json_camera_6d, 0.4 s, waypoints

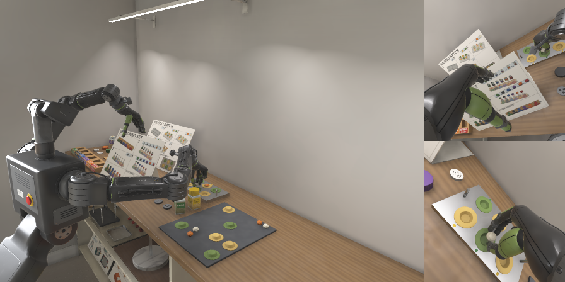R -80 218 1518, -2 97 26, 54 -20 82, 18, tips 15 30 124, 24 63 125, 6 63 125, -10 41 63, -22 40 57. L -376 -39 1417, -3 97 25, -60 18 -78, 96, tips 15 12 123, 21 -106 124, 4 -106 125, -13 -107 122, -28 -104 102. Base. Camera 645, 3 -97 -25
{"right": {"position": [-0.080, 0.218, 1.518], "rotation": [-0.843, -0.157, 0.514, 0.537, -0.203, 0.819], "gripper": 0.018, "thumb": [0.015, 0.030, 0.124], "index": [0.024, 0.063, 0.125], "middle": [0.006, 0.063, 0.125], "ring": [-0.010, 0.041, 0.063], "little": [-0.022, 0.040, 0.057]}, "left": {"position": [-0.376, -0.039, 1.417], "rotation": [0.800, 0.172, -0.575, -0.599, 0.181, -0.780], "gripper": 0.096, "thumb": [0.015, 0.012, 0.123], "index": [0.021, -0.106, 0.124], "middle": [0.004, -0.106, 0.125], "ring": [-0.013, -0.107, 0.122], "little": [-0.028, -0.104, 0.102]}, "base": [0.000, 0.000, 0.000]}

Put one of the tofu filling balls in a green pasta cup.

{"right": {"position": [-0.081, 0.225, 1.519], "rotation": [-0.845, -0.157, 0.510, 0.533, -0.204, 0.821], "gripper": 0.003, "thumb": [0.015, 0.032, 0.124], "index": [0.024, 0.061, 0.124], "middle": [0.006, 0.062, 0.124], "ring": [-0.010, 0.041, 0.063], "little": [-0.021, 0.040, 0.057]}, "left": {"position": [-0.376, -0.039, 1.416], "rotation": [0.800, 0.171, -0.575, -0.599, 0.182, -0.780], "gripper": 0.096, "thumb": [0.015, 0.012, 0.123], "index": [0.021, -0.106, 0.124], "middle": [0.004, -0.106, 0.125], "ring": [-0.013, -0.107, 0.122], "little": [-0.028, -0.104, 0.102]}, "base": [0.000, 0.000, 0.000]}
